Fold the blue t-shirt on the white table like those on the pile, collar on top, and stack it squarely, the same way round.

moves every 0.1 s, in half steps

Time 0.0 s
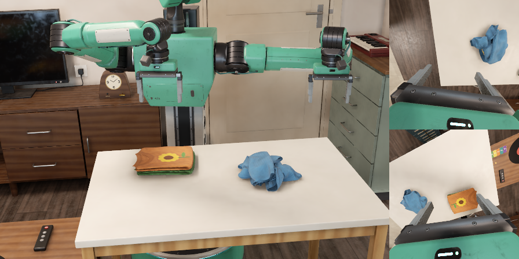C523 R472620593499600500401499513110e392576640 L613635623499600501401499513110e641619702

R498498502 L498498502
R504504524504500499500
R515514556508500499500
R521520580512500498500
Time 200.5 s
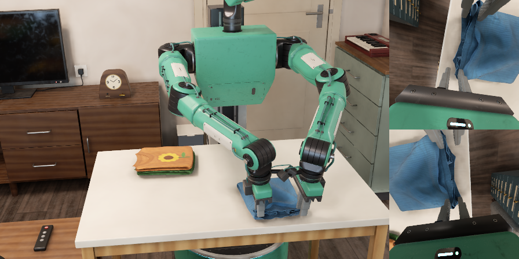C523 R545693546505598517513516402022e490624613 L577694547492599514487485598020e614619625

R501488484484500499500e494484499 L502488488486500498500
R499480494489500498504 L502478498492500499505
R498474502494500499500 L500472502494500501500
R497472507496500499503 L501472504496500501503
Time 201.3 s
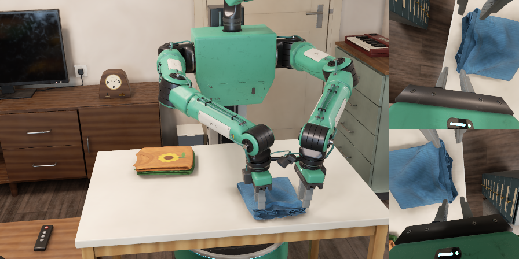C523 R545685544506599508513507401030e483616612 L577685546493600506487493599030e620611626

hold
hold
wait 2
R500498502
L500498502
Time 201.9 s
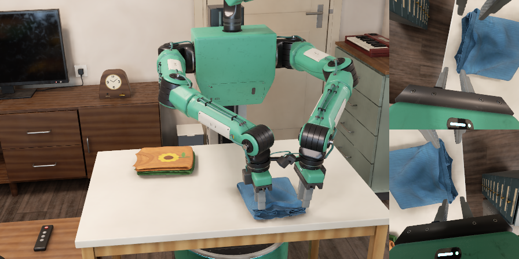C523 R545685544506599508513507401030e483616612 L577685546493600507487492599030e620611626

hold
hold
R494488523498500500511 L498488527498500500511
R489478544496500501522 L496478549496500501522
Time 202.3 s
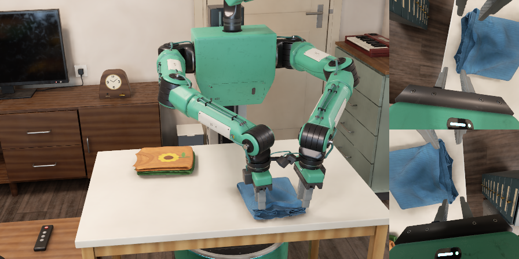C523 R545685546506600508514507401031e480615612 L577685548493600506487493599040e623610626

R486470553496500499500 L497472559494500501500
R486472553496500499511 L495472559496500499511e546464519
R486476549e452474506 L495476558498500498500e535468517
R486476549498500500511 L495476556498500500511e535470519
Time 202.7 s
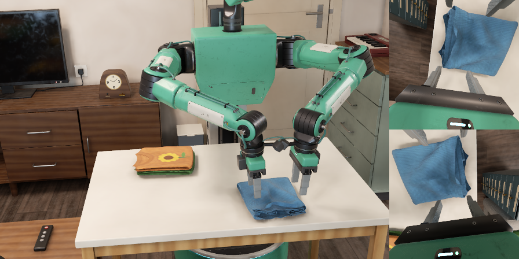C523 R542680556507600504513503401063e466609612 L576679560493600503487497599063e635601631

R486474551496500501500 L497476555496500501500
R486474553496500501511 L497474557496500501511
R486474551498500498500 L495474558496500501500
R487478547498500498500 L496476553
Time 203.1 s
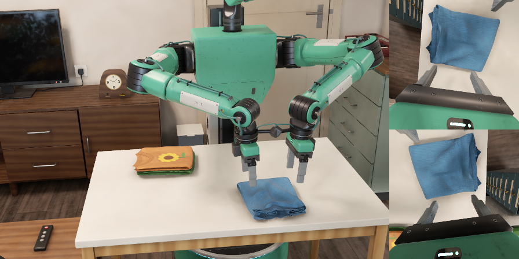C523 R539674567507600502513501401085e456603614 L575675572493600499487500599085e643595636

R493486530 L497484533
L498494512500500500500
Le491494497
hold
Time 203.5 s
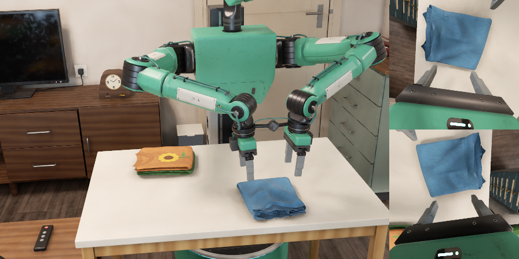C523 R538673571507600501513500401085e453602615 L575673576493600499487500599085e645592638

hold
R499496504
R499498504498500500494 L501500504500500498494
R499508516e500498500 L497508517498500498500
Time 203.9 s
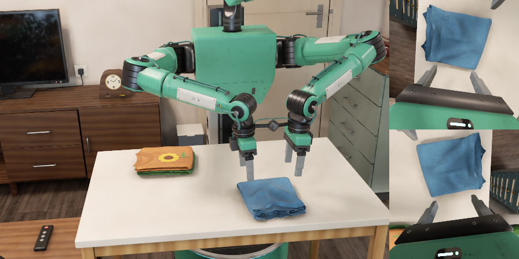C523 R538673571507600501513500401079e453602615 L575673576493600499487500599079e645592638

R501518532496500501493 L491518532496502499493
R502520540494502501500 L490520538496502499500
R501520542494502501493 L490520538496500499493
R500522540494500501500 L490520536494500499500
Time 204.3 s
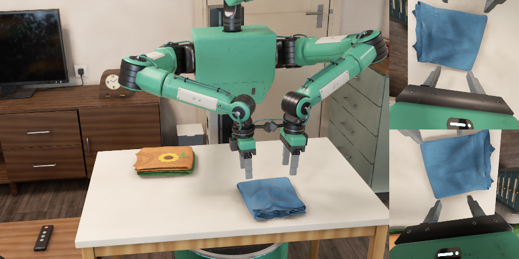C523 R538677578507600497512496401065e451601616 L573677583494600496487504599065e647591639

R500522538494500501494 L490522538494502499494
R500520540494502501500 L488522538496502499500
R500520540494502501493e498500500 L488520538496500499493
R500522540494500501500e500498500 L490520538496500499500
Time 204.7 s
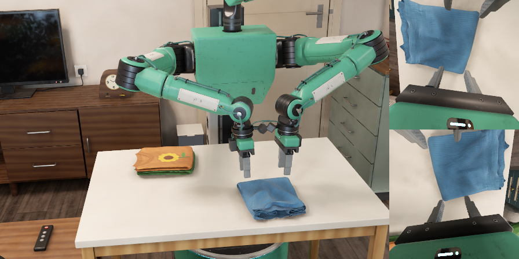C523 R538682587506600492512492401052e449602616 L570682591495600492488508599052e647592639

R502520538496500501500 L492518536495502497500
R502510524 L493512521
R499502508 L497502509498500500500
hold
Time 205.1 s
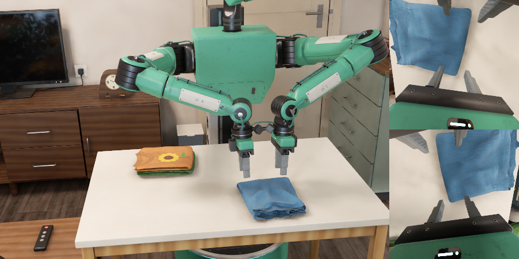C523 R538685592506599490512490401052e449602616 L569685595496599489489510599052e647591639

L500498502
hold
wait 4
R500500500 L500500500
hold
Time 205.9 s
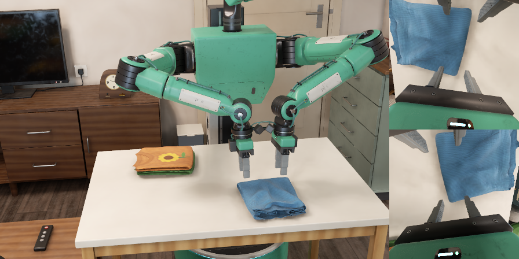C523 R538685591506599491512490401052e449602616 L569685595496599489489510599052e647592639

hold
R500498502498500500500
hold
R500504502 L500504502
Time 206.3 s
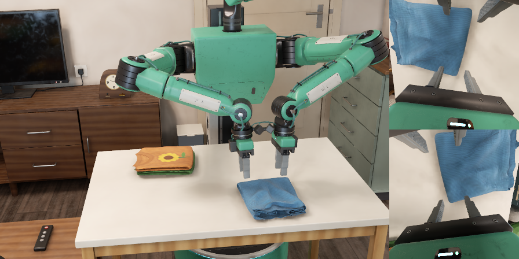C523 R538685591506599490512489401052e449602616 L569686595496599489489510599052e647592639

R498516502500502500500 L498514502e493506495
R499524504 L498522502e491508493
R501524504 L498524500500502500500
R500524502500502498500 L500524502
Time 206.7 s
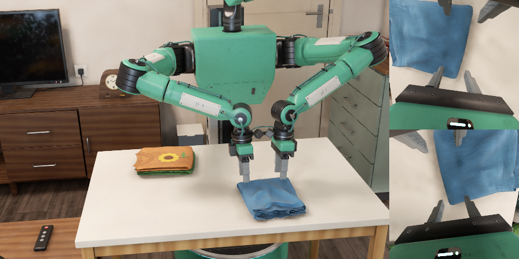C523 R538690592506599490511490401052e449604616 L569690595496599489490510599052e646593638

R500524502 L500524502
R499524504 L500524502
R501524504 L500524502500502500500
R500518502498502500500 L500516500
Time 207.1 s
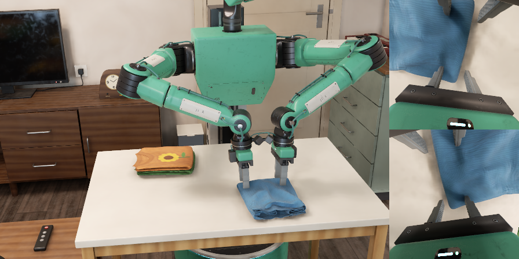C523 R538695592506599490510490401052e450608615 L569696595496599489490510599052e646597637

R500508502 L500508500
R498500502500500500500
hold
hold
